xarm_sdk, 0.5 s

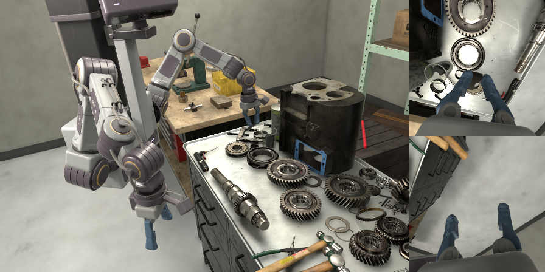R 296 -349 1141, 0 0 -100, 0 -100 0, 72. L 403 344 1057, 15 -12 -98, -77 -63 -4, 16. Base. Camera 573 -791 1638, -28 83 -48, 96 27 -10
right.set_servo_cartesian([296.3, -349.5, 1141.2, -179.9, 0.0, 0.0])
right.set_gripper_position(850)
left.set_servo_cartesian([402.6, 343.7, 1057.0, -177.8, -10.6, -51.1])
left.set_gripper_position(186)
base.move(0.0, 0.0, 0.0)

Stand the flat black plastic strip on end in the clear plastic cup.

right.set_servo_cartesian([296.4, -349.5, 1141.1, -180.0, 0.0, 0.0])
left.set_servo_cartesian([400.9, 473.1, 1060.3, -178.8, -35.8, -49.3])
left.set_gripper_position(132)
base.move(-0.1, 0.2, 0.0)
